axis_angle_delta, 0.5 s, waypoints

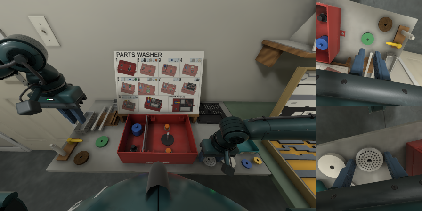R 295 -215 12, 1 0 -100, 1 100 0, 63. L 348 272 202, 1 0 -100, 2 100 0, 20. Base. Head 0 42. Camera 113 0 478, 74 0 -67, 0 -100 0

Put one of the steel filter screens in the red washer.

right position: 0.0 0.0 1.1; gripper: 4.4
base: 0.0 0.0 0.0
